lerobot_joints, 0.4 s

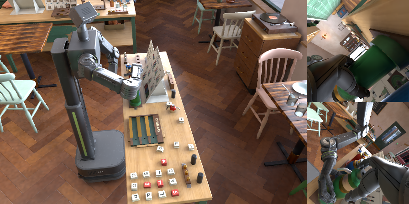R joints 82 44 -101 126 86 -41 -16, 349 -18 222, 0 5 -100, -8 100 5, 70, tips 12 -2 105, 20 81 106, 6 80 106, -9 34 54, -18 33 50. L joints 29 32 -106 108 -80 -61 21, 350 -17 111, 100 -1 0, 1 100 0, 65, tips 12 -1 105, 18 -78 105, 3 -79 106, -11 -79 102, -24 -78 91. Torso joints 809. Base. Camera 308 -1495 1312, 9 74 -66, 99 -13 -1
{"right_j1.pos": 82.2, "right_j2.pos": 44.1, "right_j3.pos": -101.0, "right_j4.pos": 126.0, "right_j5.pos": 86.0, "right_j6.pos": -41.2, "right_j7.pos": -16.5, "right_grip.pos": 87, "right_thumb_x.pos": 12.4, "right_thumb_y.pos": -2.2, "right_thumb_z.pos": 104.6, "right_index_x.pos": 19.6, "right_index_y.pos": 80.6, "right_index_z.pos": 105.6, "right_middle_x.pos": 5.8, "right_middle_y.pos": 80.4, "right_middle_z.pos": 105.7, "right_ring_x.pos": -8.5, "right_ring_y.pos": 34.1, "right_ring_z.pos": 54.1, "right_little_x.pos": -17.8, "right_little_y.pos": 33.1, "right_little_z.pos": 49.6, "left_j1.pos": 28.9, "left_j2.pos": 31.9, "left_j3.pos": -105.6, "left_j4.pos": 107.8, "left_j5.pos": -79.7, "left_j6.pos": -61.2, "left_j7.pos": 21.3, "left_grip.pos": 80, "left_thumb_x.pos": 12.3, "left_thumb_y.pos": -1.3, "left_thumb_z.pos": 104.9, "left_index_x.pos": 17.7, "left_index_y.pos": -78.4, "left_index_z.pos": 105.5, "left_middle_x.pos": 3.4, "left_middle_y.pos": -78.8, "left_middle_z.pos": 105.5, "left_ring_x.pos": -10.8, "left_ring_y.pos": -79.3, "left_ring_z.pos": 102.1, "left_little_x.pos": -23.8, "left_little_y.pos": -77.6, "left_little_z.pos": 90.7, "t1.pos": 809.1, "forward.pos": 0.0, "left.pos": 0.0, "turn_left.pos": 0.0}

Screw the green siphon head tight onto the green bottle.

{"right_j1.pos": 74.1, "right_j2.pos": 52.5, "right_j3.pos": -95.2, "right_j4.pos": 125.6, "right_j5.pos": 102.7, "right_j6.pos": -32.1, "right_j7.pos": -38.8, "right_grip.pos": 87, "right_thumb_x.pos": 12.5, "right_thumb_y.pos": -2.1, "right_thumb_z.pos": 104.6, "right_index_x.pos": 19.6, "right_index_y.pos": 80.8, "right_index_z.pos": 105.5, "right_middle_x.pos": 5.8, "right_middle_y.pos": 80.3, "right_middle_z.pos": 105.7, "right_ring_x.pos": -8.6, "right_ring_y.pos": 34.1, "right_ring_z.pos": 54.7, "right_little_x.pos": -17.5, "right_little_y.pos": 33.2, "right_little_z.pos": 49.9, "left_j1.pos": 28.8, "left_j2.pos": 31.9, "left_j3.pos": -105.6, "left_j4.pos": 107.8, "left_j5.pos": -79.8, "left_j6.pos": -61.3, "left_j7.pos": 21.4, "left_grip.pos": 62, "left_thumb_x.pos": 12.4, "left_thumb_y.pos": -33.2, "left_thumb_z.pos": 101.8, "left_index_x.pos": 16.8, "left_index_y.pos": -61.8, "left_index_z.pos": 105.7, "left_middle_x.pos": 3.4, "left_middle_y.pos": -71.2, "left_middle_z.pos": 105.5, "left_ring_x.pos": -10.8, "left_ring_y.pos": -74.6, "left_ring_z.pos": 102.3, "left_little_x.pos": -21.0, "left_little_y.pos": -76.7, "left_little_z.pos": 90.7, "t1.pos": 809.1, "forward.pos": 0.0, "left.pos": 0.1, "turn_left.pos": 0.0}
